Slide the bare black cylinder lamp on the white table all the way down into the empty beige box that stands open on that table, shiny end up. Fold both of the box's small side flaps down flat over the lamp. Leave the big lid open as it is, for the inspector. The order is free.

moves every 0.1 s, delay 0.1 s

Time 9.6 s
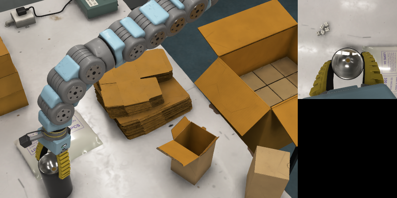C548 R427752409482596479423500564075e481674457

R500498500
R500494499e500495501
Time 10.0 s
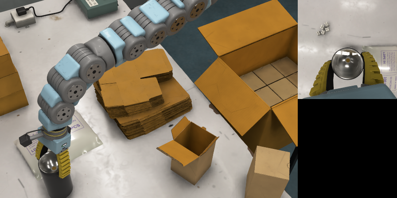C548 R427751409482596479423500564075e481674457

R500473500e502481502
R499474500e501482503
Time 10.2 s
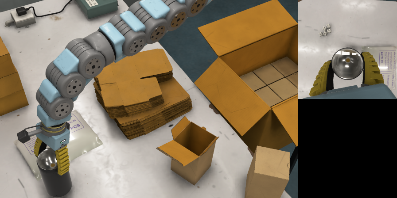C548 R427746409483596479423500564075e482670457

R499479500e500481501
R501483500e500481500
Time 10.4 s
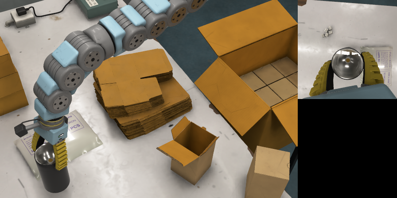C548 R427740409482596479423500564075e482665458

R500481500e500481501
R499479500e500480501
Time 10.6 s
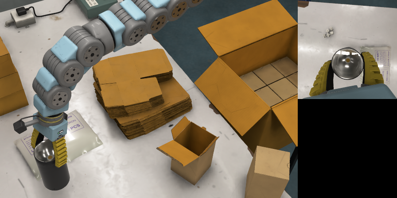C548 R427736409483596479423500564075e482661458

R499483500e500480500
R500492500e500486499
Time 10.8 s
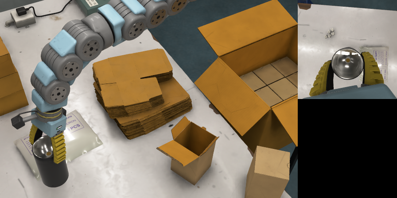C548 R427732409482596479423500564075e482657458

Re500494499
hold
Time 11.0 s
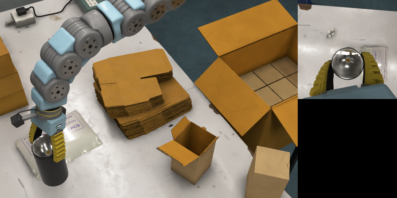C548 R427731409483596479423500564075e481653457

hold
hold
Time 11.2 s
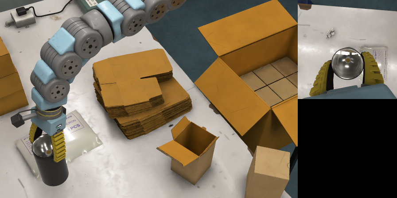C548 R427731409483596479423500564075e482653457

R500491500
R500483500
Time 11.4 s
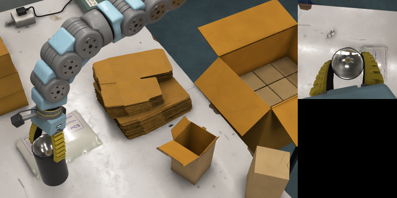C548 R427730409483596479423500564075e482653457

R499475500
R501468500
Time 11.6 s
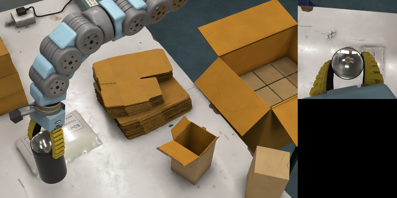C548 R427726409482596479423500564075e482653458

R502461500
R504457500499500500500
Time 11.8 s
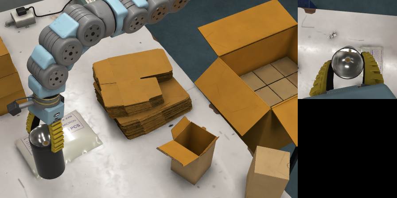C548 R427718410482596479423500564075e483653460

R511457501
R519461504
